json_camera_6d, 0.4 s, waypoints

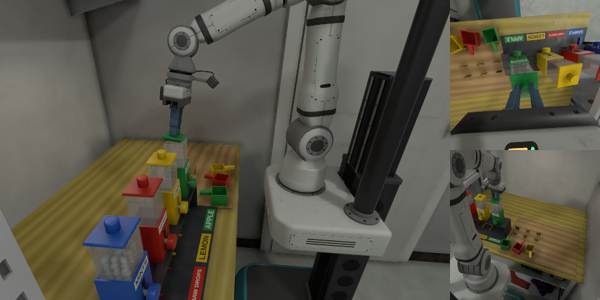R -137 -53 639, -16 94 31, -8 30 -95, 19. Base. Camera 549, 2 -90 -43
{"arm": {"position": [-0.137, -0.053, 0.639], "rotation": [0.984, 0.179, -0.026, -0.079, 0.298, -0.951], "gripper": 0.019}, "base": [0.000, 0.000, 0.000]}

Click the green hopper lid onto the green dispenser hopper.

{"arm": {"position": [-0.137, -0.048, 0.642], "rotation": [0.992, 0.118, -0.049, -0.089, 0.363, -0.927], "gripper": 0.011}, "base": [0.000, 0.000, 0.000]}
